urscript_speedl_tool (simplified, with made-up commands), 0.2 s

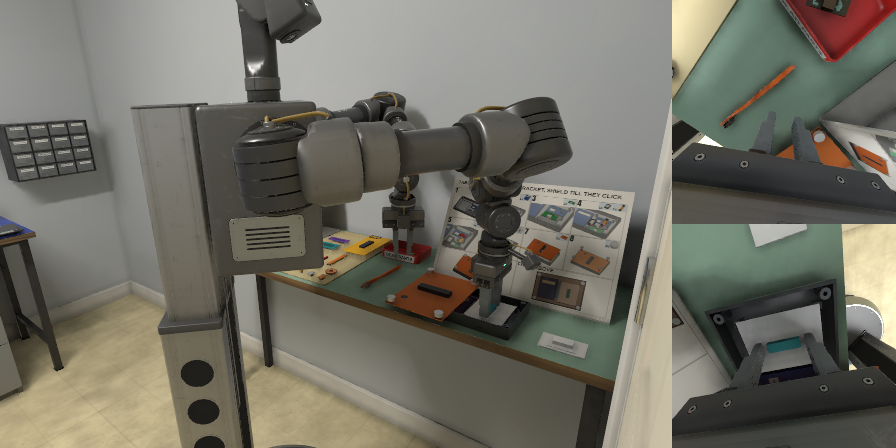R 333 468 833, 0 100 0, -64 0 -77, 56. L 170 417 1065, 0 100 0, 100 0 -8, 24. Base. Camera 1299, -1 30 95, 100 4 0

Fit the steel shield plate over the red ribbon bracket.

right: speedl(in_tool([0.002, 0.002, -0.010, 0.00, 0.00, 0.00]), a=5)
right: rq_move(125)
left: speedl(in_tool([0.000, 0.000, 0.000, 0.00, 0.00, 0.00]), a=5)
left: rq_move(200)
set_base([0.000, 0.000, 0.00])
